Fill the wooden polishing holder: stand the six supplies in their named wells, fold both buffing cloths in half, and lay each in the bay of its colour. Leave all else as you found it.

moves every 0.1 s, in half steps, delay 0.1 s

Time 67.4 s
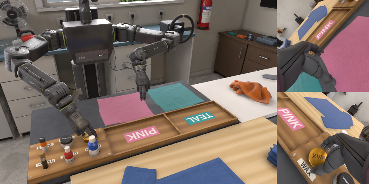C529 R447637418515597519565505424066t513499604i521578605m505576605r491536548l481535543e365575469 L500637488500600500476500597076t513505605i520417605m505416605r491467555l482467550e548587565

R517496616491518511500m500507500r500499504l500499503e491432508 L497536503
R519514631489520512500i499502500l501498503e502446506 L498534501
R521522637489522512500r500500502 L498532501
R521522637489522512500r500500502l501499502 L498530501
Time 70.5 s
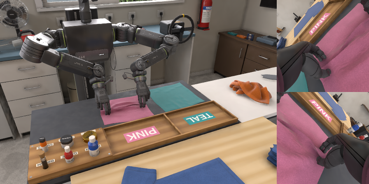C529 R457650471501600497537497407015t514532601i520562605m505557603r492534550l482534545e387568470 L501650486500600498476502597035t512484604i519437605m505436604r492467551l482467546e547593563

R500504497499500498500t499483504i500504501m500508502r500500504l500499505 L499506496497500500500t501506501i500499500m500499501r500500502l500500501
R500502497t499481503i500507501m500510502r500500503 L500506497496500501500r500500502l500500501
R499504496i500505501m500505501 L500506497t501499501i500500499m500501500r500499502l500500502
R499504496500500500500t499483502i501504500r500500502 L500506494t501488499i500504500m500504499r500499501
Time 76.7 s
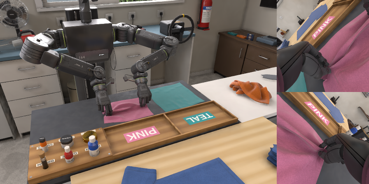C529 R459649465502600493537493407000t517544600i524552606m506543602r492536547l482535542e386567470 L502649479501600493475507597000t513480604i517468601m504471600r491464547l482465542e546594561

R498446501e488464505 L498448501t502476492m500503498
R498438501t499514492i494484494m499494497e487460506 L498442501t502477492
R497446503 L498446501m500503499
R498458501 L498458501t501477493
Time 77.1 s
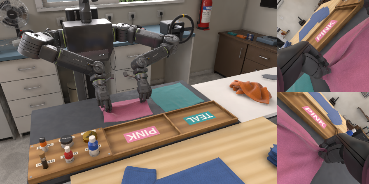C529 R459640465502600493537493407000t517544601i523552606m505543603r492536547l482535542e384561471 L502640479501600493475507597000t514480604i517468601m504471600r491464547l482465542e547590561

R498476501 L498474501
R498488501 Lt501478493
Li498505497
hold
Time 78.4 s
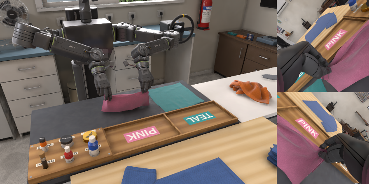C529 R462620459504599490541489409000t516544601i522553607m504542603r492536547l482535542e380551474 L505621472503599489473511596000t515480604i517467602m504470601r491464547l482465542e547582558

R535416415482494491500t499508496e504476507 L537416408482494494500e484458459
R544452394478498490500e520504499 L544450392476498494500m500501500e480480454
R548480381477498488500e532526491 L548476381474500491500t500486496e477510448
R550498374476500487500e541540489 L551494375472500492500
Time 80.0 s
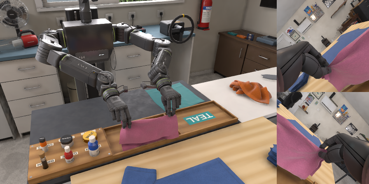C529 R485623404521587455537450422000t516544601i522553606m504542603r492536547l482535542e400574472 L528620417514587452474550583000t515480604i517467602m504469601r491464547l482465542e530590532

R490562519 L490538522
R486558527 L487544532
R484552534 L484550540e514528525
R484544540 L479552547e516528528
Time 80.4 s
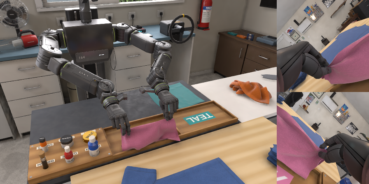C529 R483633408521587455537450422000t516544601i522553606m504542603r492536547l482535542e398579472 L526627421515586452474550583000t515480604i517467602m504469601r491464547l482465542e532594535

R482542541 L480550551
R482536541 L479546552
R482534541499500498500 L480542551498500501500
R484530543 L477540551
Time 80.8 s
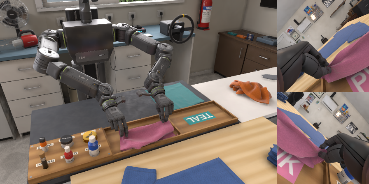C529 R481640414521587455537450422000t516544601i522553606m504542603r492536547l482535542e395582471 L523636429515586452474550582000t515480604i517467602m504469601r491464547l482465542e535599541

R481528542 L477538551
R482524541 L480532548499500498500
R484522537499500498500 L482528541
R488516526 L486520530499500498500
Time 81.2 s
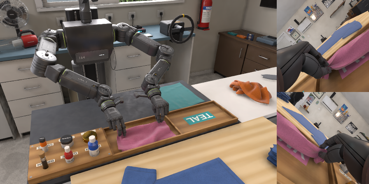C529 R478644421522586454537449422000t516544601i522553606m504542603r492536547l482535542e392585470 L520642437515586451474551582000t515480604i517467602m504469601r491464547l482465542e537604547

L491512518
hold
hold
L498498501
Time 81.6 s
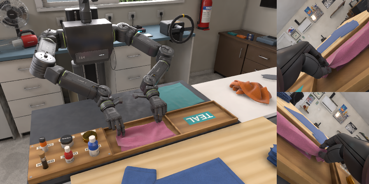C529 R477646423522586454536449422000t516544601i522553606m504542603r492536547l482535542e391586470 L519643439515586451474552582000t515480604i517467602m504469601r491464547l482465542e537605548

hold
R498498504
R496498508 L497500505
R493500514 L495502510
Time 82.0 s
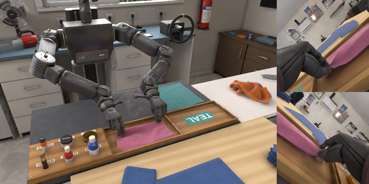C529 R477646423522586454537449422000t516544601i522553606m504542603r492536547l482535542e391586470 L519643439515586451474552582000t515480604i517467602m504469601r491464547l482465542e537605548

R491500518 L493504514
R491500518t499507497i496487496m501498499 L493504514m500500499
Rt498498500i497493497m501503501r500500501l501499502 Lt499491498i502495502m501492502r500500501l501501502
R495498507t497483503i498502499m501513502r500499503l501498504 L497498505t498498500i504481504m501483503r500501505
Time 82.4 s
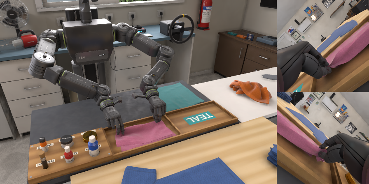C529 R476646425522586454537449422000t516543601i522553607m504543603r492536547l482535543e390586470 L519644441515586451474552582000t515479604i517466602m504467601r491464547l482465543e538606550

Rt496474503i498508498m501519502r500499505l501497505 Lt498504501i503474504m501475504r501503506l501503505
Rt496473503i499510499m501519502r500499504l500499505 Lt499507501i502478502m500480502r500501507l501502506
Rt498484501i500508500m500510501l500500504 Li500485500m500484501l500501505
R497494503501500502500t500494500m500503500r500500502 L497496503m500492500
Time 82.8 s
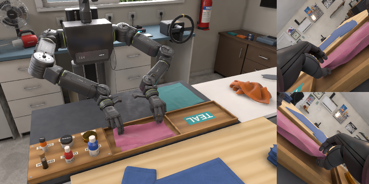C529 R476646426522586454536449422029t513520604i520561605m505562605r492535552l482533549e390586470 L519644441515586451474552582028t513482605i520441606m505442605r492466554l482468549e538606550

R496486508503500503500t500496500 L495488507504500502500r500500501
R493474516507500505500t500496500m500499500r500500502e496472498 L492478515507500502500e508478501
R489462525510500505500e489460496 L488468526511500504500e514466504
R484454537515500506500t500496500i500503500m500503500r500500502e485452494 L484464537517500504500t500502500i500498500m500498500
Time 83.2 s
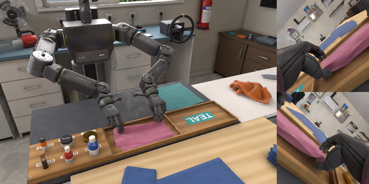C529 R475643428520588456538452421034t513516604i520562605m505562605r492534554l482533550e389582469 L518641443514587453474549583032t513483604i520438606m505438605r492466555l482467550e539603550

R479454549522500510500t500492500i500509500m500509500e479448497 L479462552524500506500t500508500i500492500m500492500e511472504
R473458565529500512500t500487500i500514500m500514500r500499501e477446498 L472462569531500508500t500513500i500487500m500487500e522458520
R466462584535500517500t500483500i500517500m500517500e476444499 L464466588539500512500t500517500i500484500m500483500e524450522
R459470597540500519500t500486500i500513500m500514500e474450501 L459470600543502513500t500516500i500486499m500485500
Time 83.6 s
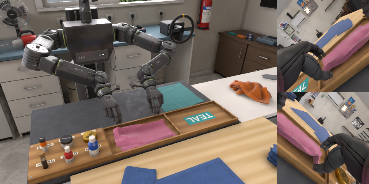C529 R472636438515594469540466415059t513504604i520576606m505575605r492534555l482533550e385574469 L514636453510594467472534589056t513495605i520425606m505426605r492466555l482467550e543596554

R451484610541502520500e476458502 L454484610543504513500t500510500i500491499
R447500613538504517500e477476501 L451500610542506512500
R445520612534508516500i500501500e493474504 L455520604535508510500
R446532603527510514500e505464506 L458532593529510507500
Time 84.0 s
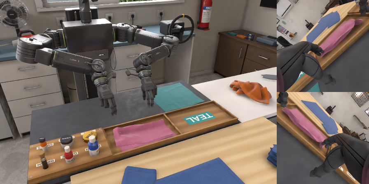C529 R463635456505599490540489409076t512495604i520583605m505583605r492534555l482533550e381568469 L506635472503599489472511595076t513505605i520417605m505416605r492466555l482467550e546591559

R454532581519510510500e515460508 L467534572521510506500
R465526558514508507500e512472505 L477526551514508504500
R480516532 L486516527508504504500
L492506512
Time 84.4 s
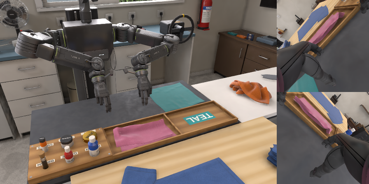C529 R457640468500600499536499407076t512495604i520584605m505584605r492534555l482533550e382563470 L502640482500600498477502597076t513505605i520417605m505416605r492466555l482467550e547591562

hold
hold
hold
R502494487496500498500
R508490469492498496500
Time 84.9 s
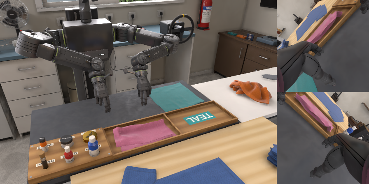C529 R457640468500600500536500407076t512495604i520584605m505584605r492534555l482533550e383563470 L502640482500600499477501597076t513505605i520417605m505416605r492466555l482467550e547591562

R519484439485498494500
R529480410478498490500e503502500
R536474388473496489500e508502501
R539472375468496487500e510508499
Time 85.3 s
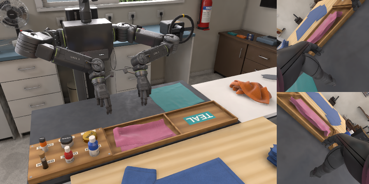C529 R461638457504600491537490408076t513495604i520584605m505584605r492534555l482533550e383563470 L502640482500600499477501597076t513505605i520417605m505416605r492466555l482467550e547591562

R542470370467496486500e514516498
R541472369466496484500e520520499
R542476367463498484500
R541482366463498484500
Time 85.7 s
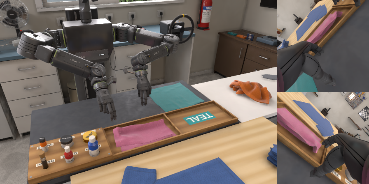C529 R468633435511596474538472412076t513495604i520584605m505584605r492534555l482533550e386565470 L502640482500600499477501597076t513505605i520417605m505416605r492466555l482467550e547591562

R539488367462500483500e541556499
R538496371462500483500e547566502
R533516393470500486500e544580505 Le499502498
R525536418478500490500e542586509
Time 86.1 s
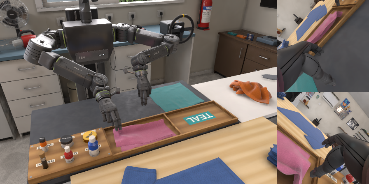C529 R475632412519587455534451420076t513495604i520584605m505584605r492534555l482533550e393575470 L502640482500600499477501597076t513505605i520417605m505416605r492466555l482467550e547591562

R516548447488500495500
R508552469
R501544486
R500534494
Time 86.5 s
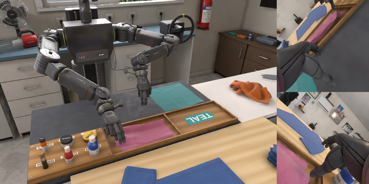C529 R478639403522584449533445423076t513495604i520584605m505584605r492534555l482533550e398586472 L502640482500600499477501597076t513505605i520417605m505416605r492466555l482467550e547591562

R501518492
R504508486
R506506479
R506506474
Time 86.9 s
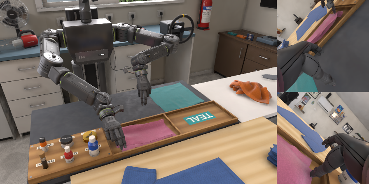C529 R479642401522583449533445424076t512496604i520584605m505584605r492534555l482533550e400588473 L501640482500600499477501597076t513505605i520417605m505416605r492466555l482467550e547591562

R507506471
R506504474t501499500
R505494478
R504484486t501498500
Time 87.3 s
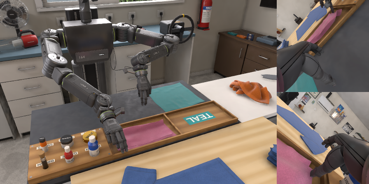C529 R480642397522584450533445423075t512496604i520584605m505584605r492534555l482533550e404590475 L502640482500600499477501597076t513505605i520417605m505416605r492466555l482467550e547591562

R501474492
R497468500
R495474504t500501500
R495484504
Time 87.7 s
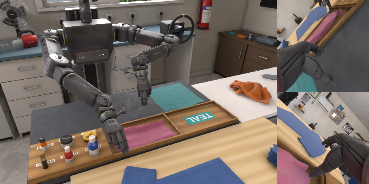C529 R481638395522583449533445424077t513494604i520584605m505584605r492534555l482533550e403588474 L502640482499600499477501597076t513505605i520417605m505416605r492466555l482467550e547591562

hold
hold
hold
hold
hold
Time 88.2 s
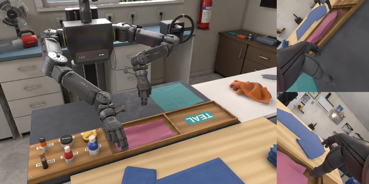C529 R481637395522583449533445424076t513495604i520584605m505584605r492534555l482533550e403588474 L502640482499600499477501597076t513505605i520417605m505416605r492466555l482467550e547591562

hold
hold
R496498501
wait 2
R495488512501500502500e493482498
R492476525504500502500e487466490
R483462551511500504500
R474456574516500507500
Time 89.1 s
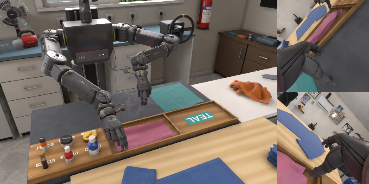C529 R480635397521584450533446423076t513495604i520584605m505584605r492534555l482533550e400583472 L502640482499600499477501597076t513505605i520417605m505416605r492466555l482467550e547591562

R465464601523500509500
R459480616527500511500e440434488
R456494624529500512500e442440494
R454502628530498514500e452452496
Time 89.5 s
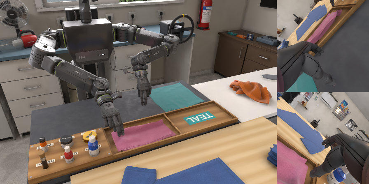C529 R475630414517590460535457417076t513495604i520584605m505584605r492534555l482533550e389572470 L502640482499600499477501597076t513505605i520417605m505416605r492466555l482467550e547591563

R451508628530498514500e456464498
R450512626530498514500e457470499
R447518626527496514500e463480500
R446522625526496512500e463484500
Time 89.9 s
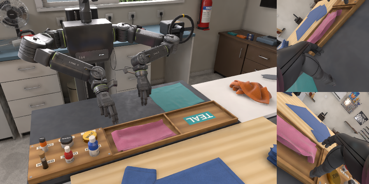C529 R467632435511596476539473412076t513495604i520584605m505584605r492534555l482533550e382566469 L502640482499600499477501597076t513505605i520417605m505416605r492466555l482467550e547592562

R444524623526496512500e466488500
R442526620526496512500e469494500
R445526617523496512500e473498499
R448524609522496510500e479500500
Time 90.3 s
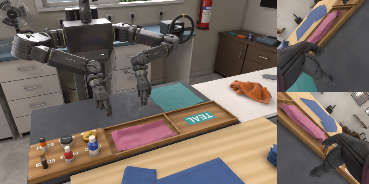C529 R458636455505599489542488410076t513495604i520584605m505584605r492534555l482533550e376565470 L502640482499600499477501597076t513505605i520417605m505416605r492466555l482467550e547592562

R459518587518496509500e487500500
R471514561514498507500e492502499
R483508535e497500500
hold
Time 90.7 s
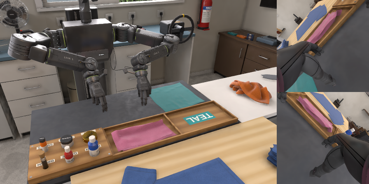C529 R452640469501600498544498410076t513495604i520584605m505584605r492534555l482533550e374565469 L502640482499600499477501597076t513505605i520417605m505416605r492466555l482467550e547591562

hold
hold
R498498501
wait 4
R500500500
hold
hold
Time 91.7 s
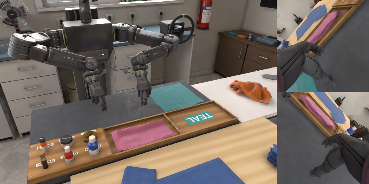C529 R451640470500600499544499410076t513495604i520584605m505584605r492534555l482533550e375565470 L502640482500600499477501597076t513505605i520417605m505416605r492466555l482467550e547591562

hold
hold
B500506500
B499515500
B499527500
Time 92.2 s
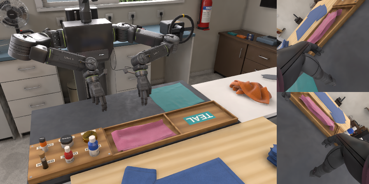C529 R453640471501600500544499410076t513495604i520584605m505584605r492534555l482533550e377565471 L503640483500600499477501597076t513505605i520417605m505416605r492466555l482467550e549591563

L507500505500500500500 B499537501
B498547501
B498554501
B498560500
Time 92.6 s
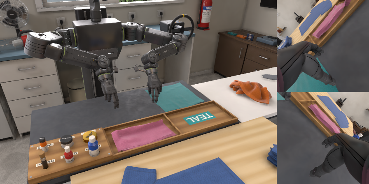C529 R471640479500600499544499410076t513495604i520584605m505584605r492534555l482533550e395565478 L521640491500600499477501597076t513505605i520417605m505416605r492466555l482467550e567591571

R500498503 B498564500
B497566501
B497566501
B498563501
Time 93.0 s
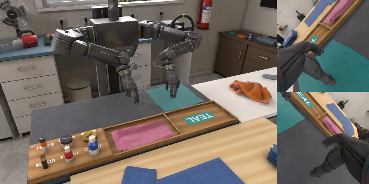C529 R497640490500600499544499410076t513495604i520584605m505584605r492534555l482533550e420565489 L547640502500600499476501597076t513505605i520417605m505416605r492466555l482467550e592591582

B498559500
B498553501
B498546501
B499537501
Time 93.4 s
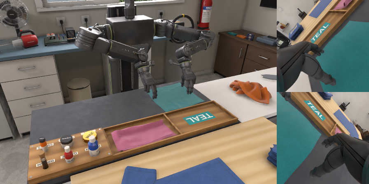C529 R518640499500600499545499410076t513495604i520584605m505584605r492534555l482533550e441565498 L569640511500600499476501597076t513505605i520417605m505416605r492466555l482467550e613591592

B499527500
B499515500
hold
hold
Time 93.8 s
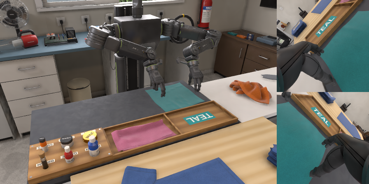C529 R525640502500600499545499410076t513495604i520584605m505584605r492534555l482533550e448565501 L576640515500600499476501597076t513505605i520417605m505416605r492466555l482467550e620592594

hold
hold
hold
hold
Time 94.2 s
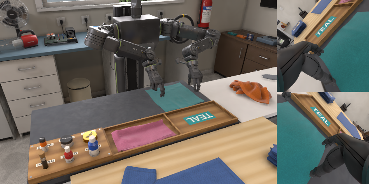C529 R525640502500600499545499410076t513495604i520584605m505584605r492534555l482533550e448565501 L575640514500600499476501597076t513505605i520417605m505416605r492466555l482467550e620591595

hold
hold
R500508503 L489504509500496500500
R504518505 L481512518500494500500
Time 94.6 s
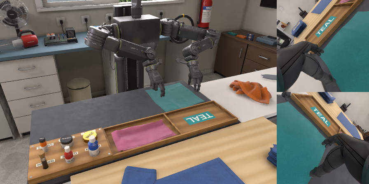C529 R525640502500600499545499410076t513495604i520584605m505584605r492534555l482533550e448565501 L575640515500600499476501597076t513505605i520417605m505416605r492466555l482467550e620592595

R504534505 L468526533500488500500
R501542504 L460536539502486499500e493516485
R498542501 L466540531500488497500e493510482
R498536501 L479538518e496504485
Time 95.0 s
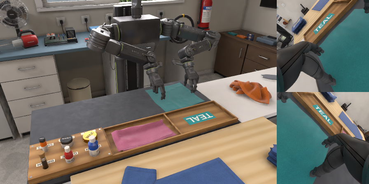C529 R526646503500600499545499410076t513495604i520584605m505584605r492534555l482533550e450569500 L570646520500600500469501595076t513505605i520417605m505416605r492466555l482467550e619594593

R498526501 L491534508
R498522501 L497526503
L498516501
L498508501
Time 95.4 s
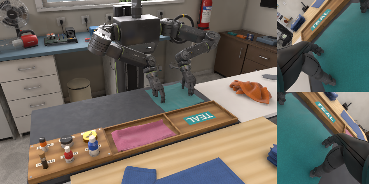C529 R526650502500600499545499410076t513495604i520584605m505584605r492534555l482533550e451572500 L569650521501600499468501595076t513505605i520417605m505416605r492466555l482467550e618595592

hold
Rt499500500
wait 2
Rt500504501i500499500m500498500 L502504499t500497501i500503501m500502501
R500504497t500512502i500495501m500494501r500500499l500500499 L500504497t500488502i499507502m500507501r500500498l500500499
R502504496t500521501i499491501m500490500r500500497l500500498 L502504496t501478501i499512501m500512500l501500498
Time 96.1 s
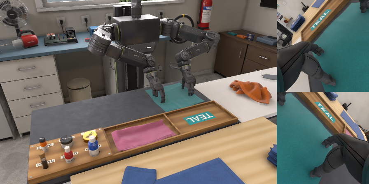C529 R526650502501600499545499410076t513495604i520583605m505583605r492534555l482533550e451572500 L569650521501600499468501595075t512505605i520418606m505417605r492466555l482467550e618595592

R500504494t501530500i499487502m500486500 L500506494t501471501i499513501m500514500r500500497
R500506494499500498500t501527499i499489501m500487500l501500498 L502506493498500501500i499511500l501500498
R502506490t501526497i500490500m500490499r500500498l501501498 L504506492497500500500t502475498i500510499m500508499r500500498l501500498
R504508489496500498500t501522496i500491499m500493499r500500498 L505508490t502476497i500508499m500505499r500500498
